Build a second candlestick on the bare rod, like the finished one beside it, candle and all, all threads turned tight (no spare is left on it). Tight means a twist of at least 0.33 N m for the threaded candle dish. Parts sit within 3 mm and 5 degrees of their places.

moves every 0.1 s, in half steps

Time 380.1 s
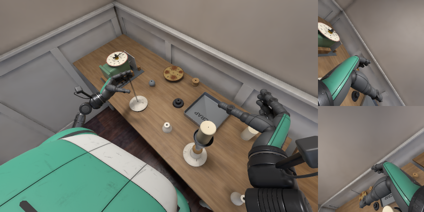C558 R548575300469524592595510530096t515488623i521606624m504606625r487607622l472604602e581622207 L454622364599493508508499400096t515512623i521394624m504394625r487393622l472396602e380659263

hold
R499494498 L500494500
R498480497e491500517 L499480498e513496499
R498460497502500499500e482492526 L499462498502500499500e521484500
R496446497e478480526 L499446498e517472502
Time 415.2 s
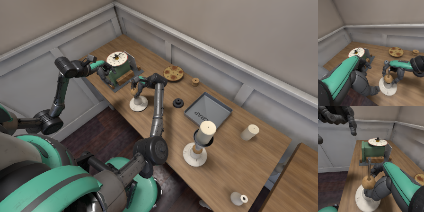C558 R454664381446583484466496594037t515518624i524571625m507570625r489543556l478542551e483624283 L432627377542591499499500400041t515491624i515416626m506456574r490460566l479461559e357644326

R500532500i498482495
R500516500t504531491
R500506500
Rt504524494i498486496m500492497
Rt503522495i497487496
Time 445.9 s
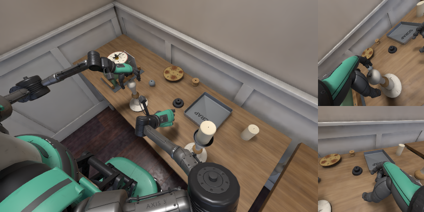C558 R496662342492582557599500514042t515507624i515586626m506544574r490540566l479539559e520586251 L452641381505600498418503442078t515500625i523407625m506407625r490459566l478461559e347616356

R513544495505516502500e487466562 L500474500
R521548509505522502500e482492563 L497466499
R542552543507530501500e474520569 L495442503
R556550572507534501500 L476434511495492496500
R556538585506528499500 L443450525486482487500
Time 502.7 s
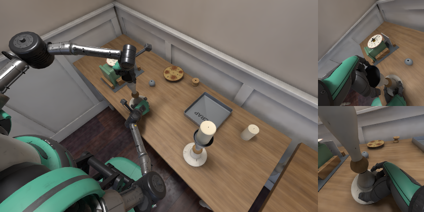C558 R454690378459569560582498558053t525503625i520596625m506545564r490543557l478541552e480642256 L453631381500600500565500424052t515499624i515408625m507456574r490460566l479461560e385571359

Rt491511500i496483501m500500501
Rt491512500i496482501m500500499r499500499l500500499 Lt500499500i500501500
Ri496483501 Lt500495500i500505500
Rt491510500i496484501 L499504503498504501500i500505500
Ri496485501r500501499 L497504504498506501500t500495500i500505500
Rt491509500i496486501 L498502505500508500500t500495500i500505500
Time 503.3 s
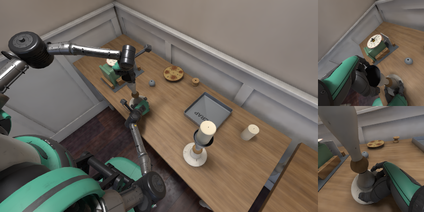C558 R454690378459569560582498558053t525503624i520596625m506545563r490543556l478541551e480642256 L452631381499600500563500422044t516494624i515414625m507456574r490460566l479461560e385571359

Rt491508501 L500502504500522500500t499499500i500502500
Rt491507501i496488501r500500501 L502502503498544501500t500491500i501508500m500500499r500500498l500500499e467482511
Rm500500501l500500501 L500502504497570499500t500483499i501516499m500500497r500500497l500500497
Rt491508500i496487501r500499501 L500502504497594499500t501479498i502520498r500500497
Rt491511500i496484501 L500502504497608499500t500481499m500500497r500500497l501500497e405482523
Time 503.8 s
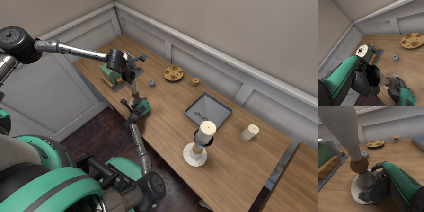C558 R454690378459569560582498558053t525503625i520596625m506545564r490542557l478541552e480642256 L452631381499600500512500401040t516491624i515417625m507456571r490460563l479461557e374568363

Rt491512500i496482501m500500499r500500499l501500500 L500502504497612499500m500500497r500500497
Ri496483501 L500502504496614497500t499484499i501515499m500500497r500500497l500500498
Rt491510500i496484501r500501499l500500499 L499502503496614497500t499486499i501513499m500500497r500500497l500500498e404508508
R500532496i496485501 L499502503496608497500t499487499i500512499m500500497r500500497l500500498
Rt491509500i496486501 L500502504497600499500t499489500m500500497l500499498
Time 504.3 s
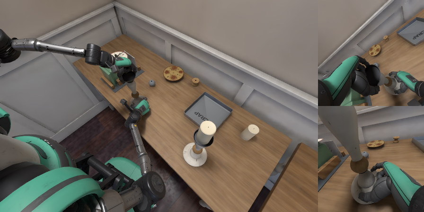C558 R454690378459569560582498558053t525503624i520596625m506545563r490543556l478541551e480642256 L452631381500600500425500434040t516490624i515415625m507456566r491460559l479460553e351567366

Rt491508501i496487501 L501502506497594499500t499491500i501512500m500500497r500499498l500499498e463510500
Rt491507501m500500501 L501502506497588499500i501511500m500500497
Rt490506501i495488501r500499501l501500501 L501502506495584498500m500499498l500499499
Rt490507500i495487501m500500502 L503502505496588500500t499489500i501513500r499499499l500499499e512552505
Rt490511500i495484501m500500501 L503502505497594499500t500488499i502514499e531568506
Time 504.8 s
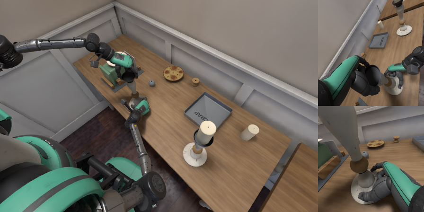C558 R454690378459569560582498558053t525503625i520596625m506545565r490542557l478541552e480642256 L452631381499600500400499506041t516492625i515416625m507455563r490459557l478459551e346574366

Rt491513500i496482501m500500499 L503502505497600499500t499486499i501515499r499499499
Rt491512500r500501499l500500499 L503502505496606500500t499484499i501516499r500498499
Rt491511500i496483501 L504500507497610502500t499486499i501514499
Rt490510500i495484501 L504500507497614502500t498488499i501513499e625508481
Rt490509500i495485501 L503500505497606502500t498489499e631490473
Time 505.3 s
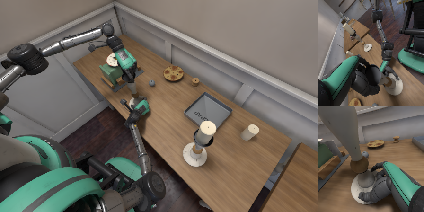C558 R454690378459569560582498558052t525503624i520597625m506545563r490543556l478541551e480642256 L452631381500600500446500584040t517490624i515415625m507455563r490457556l478458551e367584365

Rt490508501i495486501 L505498504497590502500t498490500i501512500
Rt491507501i496487501 L505498504498564501500t498491500
Rm500500501r500500501l501500501 L502498503498534501500i501512500
Rt490508500i495486501 L502498503t497489499i500513499
Rt491512500i496482501 Lt498486499i501516499
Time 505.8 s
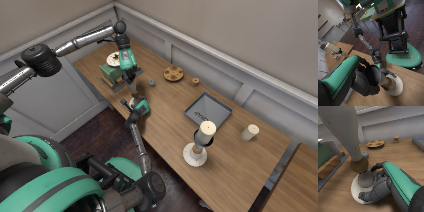C558 R454690378459569560582498558052t525503625i520597625m506545564r490543557l479541552e480642256 L452631381500600500482500598040t516491624i515415625m507455563r490457556l478458551e384582360

Rt491513500i496481501m500500499r499500499
Rt491512500i496482501l500501499 L505498504498498501500t499492500i500510500
Rt491511500i496483501 L505498504498494501500t500499500i500502500
Rr500500499 L504500503498482501500t500501500i500499500
Rt491510500i496484501 L502500503498460501500t500502500i500499500e448498522
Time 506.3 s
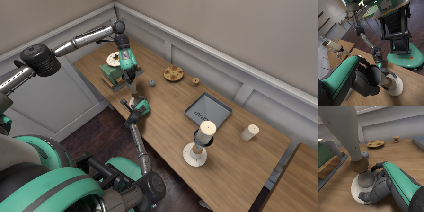C558 R454690378459569560582498558052t525503624i520597625m506545563r490543556l478542551e480642256 L452631381500600499473501596043t516492624i516414625m507455563r490457556l478458551e383582360

Rt490509500i495485501 L502502503501434502500t500502500i500498500
Rt490508501i495486501 L499502503501410502500t500502500i499498500
Rt490507501i495487501 L499502503500394500500t500505500i499495500m500501503r500501502l500501501e377494525
Ri495488501m500500501r500500501l500499501 L501500502499388498500m500501506r500501504l500501503
Rt490509500i495486501 L503500501500388500500t499503500m500500506r500503505l501503504
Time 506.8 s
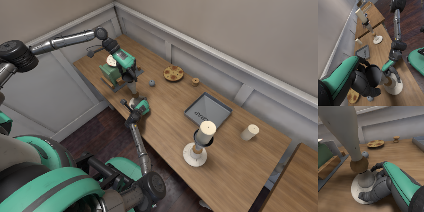C558 R454690378459569560582498558052t525503625i520597625m506545564r490543556l478541551e480642256 L452631381499600500411499545051t516498624i515408625m507456567r490458559l478460553e357581366

Rt491512500i496482501 L504500503500396500500m500500506r500501506l501501505
Rt491513500i496481501m500500499 L502500503501402497500m500500505e450456496
Rr500500499l501501499 L502502503501408497500m500501504r500500504l500500503
Rt491512500i496482501 L502502503500412500500
Rt491511500i496483501 L502504503500412500500i500501500r500500502l500500502
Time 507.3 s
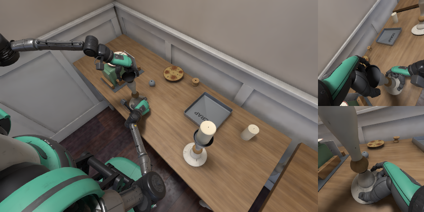C558 R454690378459569560582498558052t525503625i520597625m506545563r490543556l478542551e480642256 L452631381499600500406499465051t515498624i515408625m507457574r490460565l478461558e346571366

Rt490510500i495484501 L503502505501406502500
L503500505501398502500
Rt490509500i495485501 L503500505501392502500
Rt490508500i495486501 L504500507503388501500e585486496
Rm500500501l500500501 L504502507503386501500e597490490
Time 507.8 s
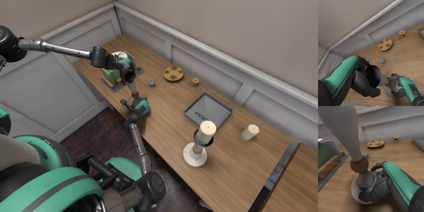C558 R454690378459569560582498558053t525503624i520597625m506545563r490543556l478542551e480642256 L452631381500600499470499405051t515498624i515409625m507457574r490459566l478461559e358567365

Rt490507501i495487501r500500501l500499501 L502502508504386503500e603498484
Rt490506501i495488501m500500502 L503500505502386503500
Rt490505501i495489501m500500502r500499502l501499502 L502502503500392504500
Rt490507500i495487501 L501502502499408503500
Rt491510500i496484501l501500500 L501504502499430503500
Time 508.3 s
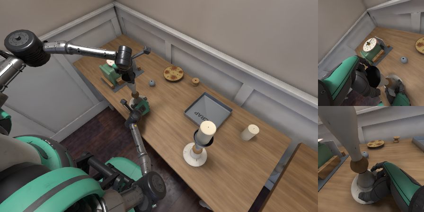C558 R454690378459569560582498558052t525503625i520597625m506545565r490542558l479541553e480642256 L452631381500600500556500417051t515499624i515409625m507457574r490459566l478461559e381570360

Rt491513500i496481501m500500499r500501499l500501499 L501504502500460500500
Ri496482501m500500498r500501498 Le510498494
Rt491511500i496483501l500501499
Rt491510500i496484501
Ri496485501m500500499r500500499l500500499 Lt500497500i500503500
Rt490508501 L500502504498502501500t500495500i500505500
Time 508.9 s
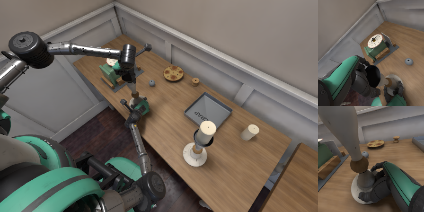C558 R454690378459569560582498558052t525503624i520597625m506545563r490543556l478542551e480642256 L452631381500600500565500424050t515498624i515409625m507457574r490459566l478461559e385571359

Ri495486501 L498504505498504501500t500495500i500505500
Rt490507501i495487501m500500501r500500501l501500501 L498504505500508500500t500495500i500505500
Rt490508500i495486501 L500504504500514500500t500498500i500502500
Rt491512500i496482501 L500502504498530501500t500490500i500509500m500500499r500500498l501500499
Rt491514500i496480501r500500499 L500502504498552501500t500483499i501516499m500500497r500500497l501500497
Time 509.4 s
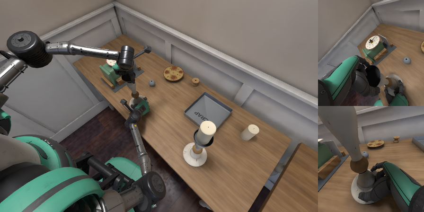C558 R454690378459569560582498558052t525503625i520597625m506545564r490543557l478542552e480642256 L452631381499600500556500417043t516493624i515415625m507457574r490459565l479461559e383570360

Rm500500499l500500499 L500502504497580499500t500480499i502519499e432480522
Rt491513500i496482501 L500502504497602499500t500477498i502521498m500500497r500500497l501500497
Rt491512500 L499502503497612499500t500480498i502519498m500500497r500500497
Ri496483501 L499502503497614499500t499481498i501517498m500500497r500500497l500500498e395494517
Rt490511500 L500502504495614498500t498483499i501516499m500500497r500500497l500500498
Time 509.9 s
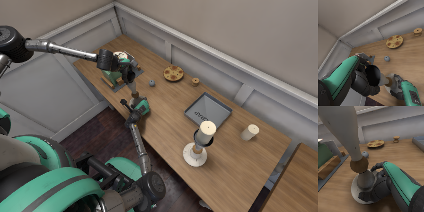C558 R454690378459569560582498558052t525503625i520597625m506545563r490543556l478542551e480642256 L452631381499600500475500403040t517491624i515417625m507457568r490460561l479461555e362567365

Rt490510500i495484501 L500502504495612498500t498486499i501514499m500500497l500500498e409504505
Rt490509500 L498502505496604497500t498488499i501513499m500500497r500499497l500499498
Rt490508500i495486501 L498502505497598499500t498489500i501511500m500500497l500499498e449504499
L500502504497592499500t498490500m500499498
Rt490507501i495487501m500500501l500500501 L501502506497590499500r499499499l500499499
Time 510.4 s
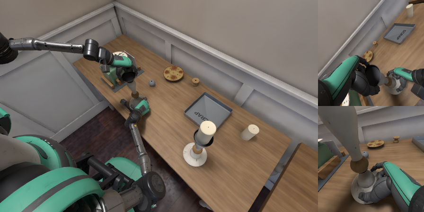C558 R454690378459569560582498558053t525503624i520597625m506545563r490543556l478542551e480642256 L452631381499600501408499460040t516491624i515415625m507456564r491459557l479460552e347569365

Rt490506501i495488501r500500501 L502502508495588498500t499487499i501515499m500499499
Rm500500502r500500502l501499502 L502502508496592500500t499484499i501518498m500499499r499499499e519564505
Rt490508500i495486501 L502502508496596500500t499483499i501518498r500499499e541566504
Rt491511500i496483501l501500500 L501502506496604500500t498484499i501516499l500499500
Rt491512500i496481501m500500499r499500499l500501499 L504500507496610500500t498486499i501515499
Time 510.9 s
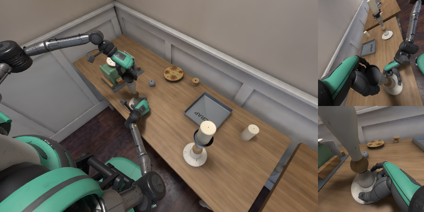C558 R454690378459569560582498558052t525503625i520597625m506545565r490543558l479541553e480642256 L452631381499600500408499540040t516491624i515416625m507455563r490458556l478458551e353581366

Ri496482501m500500498r499500498 L504500507497612499500t498487499i501514499
Rt490511500i495483501l500500499 L504500507497612499500t498488499e631498480
Rt490510500i495484501l500500499 L504500507497598502500i501514499r500499500e627484469
Rt490509500r500501499 L505498504497580502500t498490499i501514499e612484463
Ri495485501 L505498504498548501500i501513499
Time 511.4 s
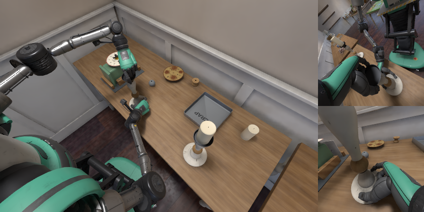C558 R454690378459569560582498558052t525503624i520597625m506545563r489543556l478542551e480642256 L452632381500600500472500596040t516490624i516415625m507455563r490457556l478458551e381582361

Rt490508501
Ri495486501
Rt490507500i495487501m500500501r500499501l501500501 L502498503498502501500t498491500i500512500
Rt490509500i495485501
Rt491512500i496482501 Lt498492500i500512500
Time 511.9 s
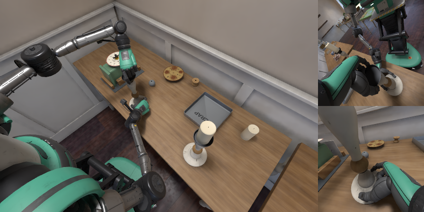C558 R454690378459569560582498558052t525503625i520597625m506545564r490542557l478542552e480642256 L452632381500600500482500598041t516491624i516415626m507455563r490457556l478458551e385582359

R502532495t491510500i496483501m500500499r500501499 Li500511500
Ri495484501l500500499 L503498505500496500500t499496500i500504500
Rt490509500i495485501 L503498505500490500500t500500499i500499500
Rt490508501i495486501 L503500505500472500500t500501500i500499500
Rt490507501i495487501 L504500503498448501500t500502500i500499500
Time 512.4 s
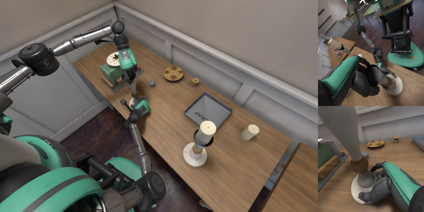C558 R454690378459569560582498558052t525503625i520597625m506545563r490543556l478542551e480642256 L452631381500600500469500595044t515492624i516413626m507455563r490457556l478458551e381582361

Rm500500501r500499501l501500501 L502502503500418500500t501502500i500499500e399502533
Rt490508500i495486501 L502502503500396500500t501504500i500496500m500500501
Rt491512500i496482501 L499502503500384500500t500505500i499495500m500501505r500500503l500500503
Rt491513500i496481501r500501499 L501500502501382497500i499497500m500502507r500502506l501502505e388476508
Rt491512500i496482501m500500499l500500499 L503500501501390497500t499502500m500501507r500504505l501503506
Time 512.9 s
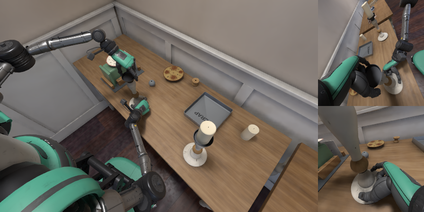C558 R454690378459569560582498558052t526503625i520597625m506545564r490543557l479542552e480642256 L452631382498600501409498542051t516498624i516408626m507456567r490457559l478459554e354580366

Rt490511500 L503500501501402497500m500500506r500502505
Ri495483501 L504504503499410498500r500501503l500500502
Rt490510500i495484501 L504502503500412500500m500500503l500500502e486454496
Rt490509500i495485501 L502502503500412500500r500500502
Rt490508500i495486501 L502500503500408500500
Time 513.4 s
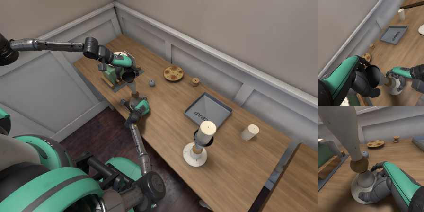C558 R454690378459569560582498558052t526503624i520597625m506545563r490543556l478542551e480642256 L452631381499600500410499456051t515498624i515408626m507457574r490460565l478461559e346570366

Rt490507501 L503500505500402500500
Rt490506501i495488501m500500501r500499501l500500501 L503502505503394501500
Rm500500502 L504502507503386501500
Rt490508500i495486501r500499502l501499502 L504500507503382501500
Rt490511500i495483501r499500500l501500500 L504500507501380502500e609498485
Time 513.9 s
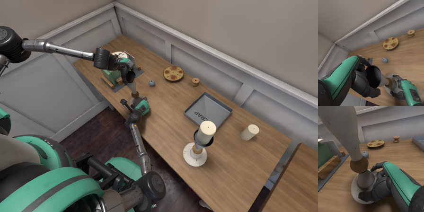C558 R454690378459569560582498558052t526503625i520597625m506545565r490542558l478541552e480642256 L452631382501600500485500401051t515498624i515408626m507457574r490460566l478461559e361568365

Rt491512500i496481501m500500499r500501499 L502502503501380502500e609504478
Ri495482501l500501499 L502502503501380502500
Rt490511500i495483501 L502502503501386502500
Rt490510500i495484501m500500499 L501502502499406503500e578526471
L501502502499432503500e554510474
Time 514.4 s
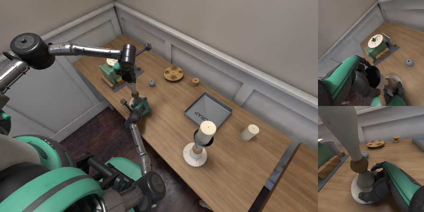C558 R454690378459569560582498558052t526503624i520597625m506545563r490543557l478542551e480642256 L452631382500600501566500425051t515498624i515408626m507457574r490460566l478461559e385572359

Rt490509500i495485501 L501502502498464501500
Rt490508501i495486501
hold
Rt490507501i495487501m500500501
Rt490509500i495485501 Lt500495500i499503500
Rt491512500i496481501 L501504506500502500500t500494500i499509500
